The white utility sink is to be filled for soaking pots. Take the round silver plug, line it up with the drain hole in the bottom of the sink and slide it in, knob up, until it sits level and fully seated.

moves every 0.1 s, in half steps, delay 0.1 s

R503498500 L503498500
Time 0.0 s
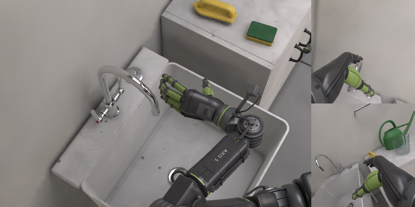C564 R610820438412538471463482591096t515488623i521606624m504606625r487607622l472604602e689871398 L509778406470544585591539512096t515512623i521394624m504394625r487393622l472396602e498767311

Lm500502500
Li498500500m500519499r500511501l500502501
L501498498i496500500m500544485r500542494l502524507
Li495500500m502555462r502563467l506554496
Lm502541456r503551448l507561468
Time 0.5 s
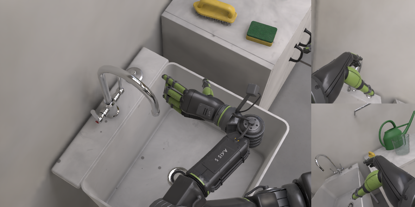C564 R610820439412538471463482591096t515488623i521606624m504606625r487607622l472604602e689870398 L509778406470544585591539512080t515512623i517394624m504439609r488438613l474423609e497767311

Li498500500m502517469r502523457l505538455
Ll501511465
Lm500501494l500500486
Lt500499500i500501500m500500496r500499495l500499494
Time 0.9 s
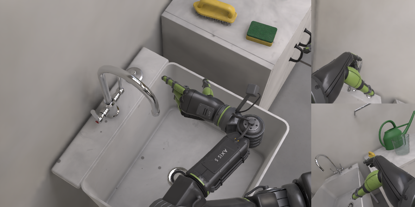C564 R610820439412538471463482591096t515488623i521606624m504606625r487607622l472604602e689870398 L509778406470544585591539512072t515512623i515395624m506456578r490461570l478462563e497767311

L502498501499502502500t500488501i500511501
L502502504498508503500t500486501i500512501
L503504507495514504500t500485501i500515501
L503506509494518505500t500487500i500514500
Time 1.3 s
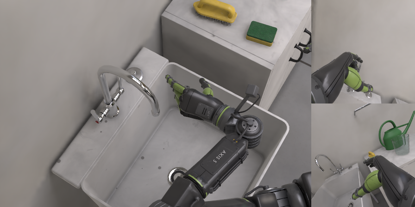C564 R610820439412538471463482591096t515488623i521606624m504606625r487607622l472604602e689870398 L509778407474545586591541506051t515498624i516408625m506456575r490460566l478461560e496770310

L504510512493524507500t500487500i500513500
L504512515490530508500t500493500i500507500
L503512517489532509500t500488499i500510499m500500498r500500499l501500499
L503514519489534512500t500497500i500504500m500500499r500501500
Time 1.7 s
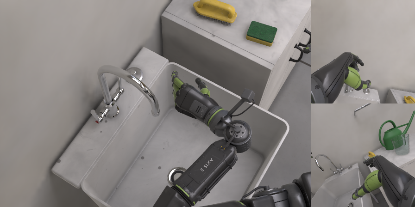C564 R610820438412538471463482591096t515488623i521606624m504606625r487607622l472604602e689870398 L510781410489550586588546485032t515486624i516422625m506456574r490460566l479461560e489786309

L506520523489534512500t500497500
L507528525488532514500t500492499i500510499r500500499
L508544530486528517500t501479496i502522495m500500497r500500497l500500498
L509564536483526520500t500501500i500498500m500500501r500499500l500500501
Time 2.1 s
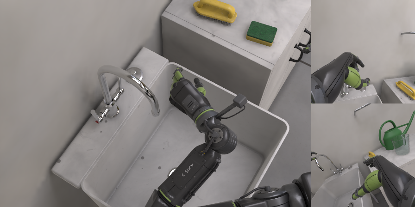C564 R610820438412538472463482591096t515488623i521606624m504606625r487607622l472604602e689870398 L510789415503558582577551461014t515474623i516435624m506456573r490460565l479461559e484811316

L510582538482520522500i499489502r500500501l500500501e504568522
L511590537482512522500m500500502e502532504
R502498497 L510594534484506523500e500510500
L510594534488504521500e502514511
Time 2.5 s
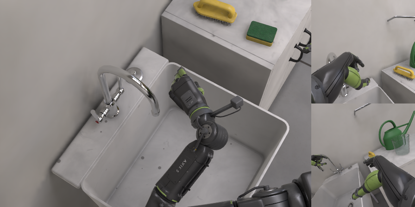C564 R610820439412538472463482591096t515488623i521606624m504606625r487607622l472604602e689870398 L511808424500569573563556447027t515482624i515424626m506456574r490460566l479461560e484821319

L510598534486504520500e506538523
L510594534486504520500e512560535
L508594537487502522500e515568538
L505596538484502523500
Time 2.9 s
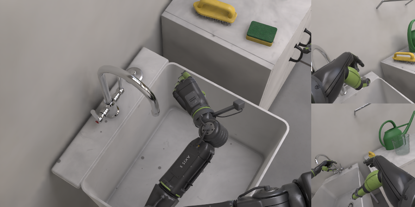C564 R609820438412538472463482591096t515488623i521606624m504606625r487607622l472604602e689871398 L512830431491575565553559439027t515482624i515424626m506456574r490460566l479461560e486832326

R503498500 L500588542481502523500
L494578544477500523500
L484562545474498523500
L476544544472498522500
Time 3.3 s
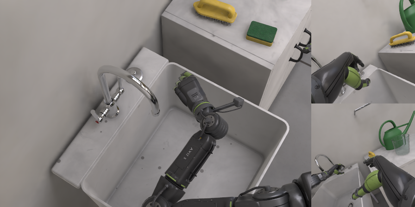C564 R609820439412538471463482591096t515488623i521606624m504606625r487607622l472604602e689871398 L510849441477583551543556429027t515482624i515424626m506456574r490460566l479461560e491843336

L469526544471496521500
L463512542470494518500
L460502540470494518500
L460500540470494518500e514484564
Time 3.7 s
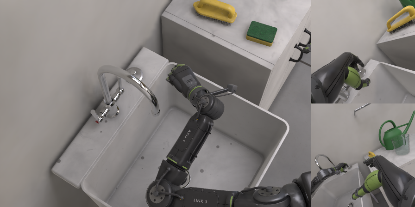C564 R610820439412538472463482591096t515488623i521606624m504606625r487607622l472604602e689871398 L502853449464588530538544419027t515482624i515424626m506456574r490460566l479461560e494844349

L461498539470494518500e516480565
L461498539469494517500
L460500540469494517500
L460500540471494517500
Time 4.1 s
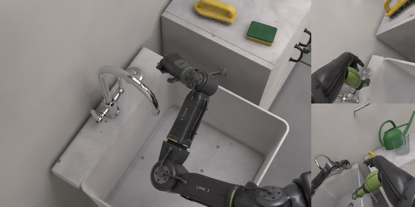C564 R610820439412538472463482591096t515488623i521606624m504606625r487607622l472604602e689871398 L492854457453588507538527411027t515482624i515424626m506456574r490460566l479461560e498840363

L458500539471496517500
L458498539470496518500
L462498537473496518500
L467500533475498514500
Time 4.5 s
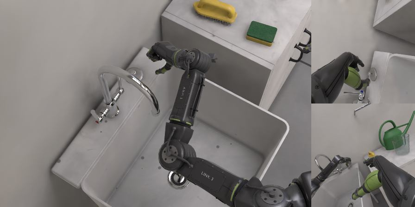C564 R610820439412538472463482591096t515488623i521606624m504606625r487607622l472604602e689871398 L483855465443581486538511408027t515482624i515424626m506456574r490460566l479461560e505834376

L471500528479498512500
L475498522485498511500
L482498515489498509500
L489498509491500506500
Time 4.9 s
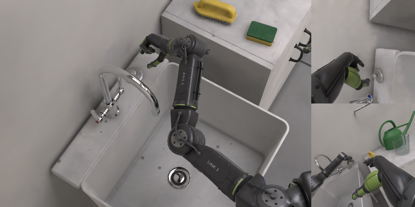C564 R610820439412538471463482591096t515488623i521606624m504606625r487607622l472604602e689871398 L478855469438574475539502408027t515482624i515424626m506456574r490460566l479461560e510831383

L495498504
L498498499499500502500
hold
hold
hold
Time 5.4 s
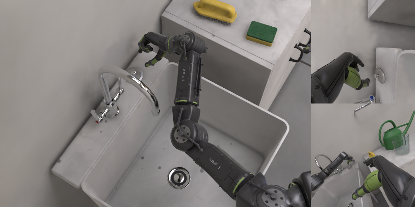C564 R610820439412538471463482591096t515488623i521606624m504606625r487607622l472604602e689871398 L477855470436572473539500408027t515482624i515424626m506456574r490460566l479461560e512829385

hold
L501496498
hold
L504494498
hold
L501496498
hold
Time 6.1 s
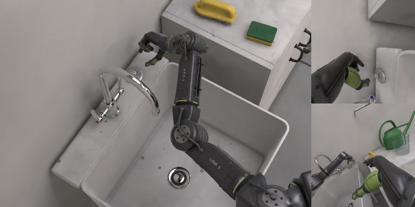C564 R610820439412538471463482591096t515488623i521606624m504606625r487607622l472604602e689871398 L477855470436572473539500408027t515482624i515424626m506456574r490460566l479461560e512829386

L500500497i500501499
L496510492t501490499i501511498m500500499r500500499l500500499
L490520486t500496500i500504500m500501500r500499500l501500500
L484532481t501487498i501512498m500500499r500500499l500500499
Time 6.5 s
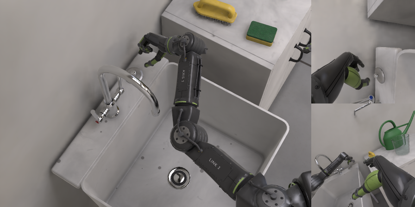C564 R610820439412538471463482591096t515488623i521606624m504606625r487607622l472604602e689871398 L476857469436572473539500408018t516477624i516430625m506456574r490460565l479461559e511830384

L479540481t499500500i499499500m500500501r500500501l500500501
L477540481t499503501i499497501
L477536481
L479528485
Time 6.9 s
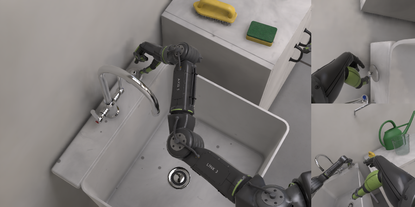C564 R610820439412538471463482591096t515488623i521606624m504606625r487607622l472604602e689871398 L471866465436572473539500408020t515477624i515429626m506457574r490460566l478461560e509835380

L484520489t500501500
L489512492
L493506495
hold
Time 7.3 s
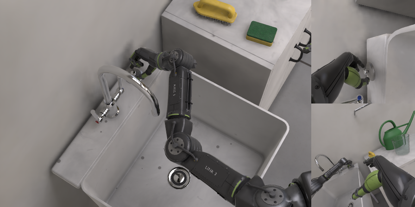C564 R610820439412538471463482591096t515488623i521606624m504606625r487607622l472604602e689871398 L468870464436572473539500408021t515478624i515428626m506457574r490460566l478461560e508836378

L501498498
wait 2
Lt500495500i500506500
hold
Lt500495500i500507500
Lt500496500i500507500
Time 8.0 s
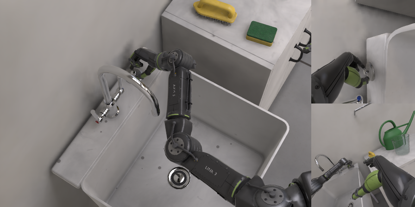C564 R610820439412538471463482591096t515488623i521606624m504606625r487607622l472604602e689871398 L468870464436572473539500408014t515474624i515433626m506457574r490460566l478461560e508836378

Lt500496500i500507500
Lt500496500i501507499
Lt500496500i501506500
Lt500496499i501507498m500500499r500500499l501500499
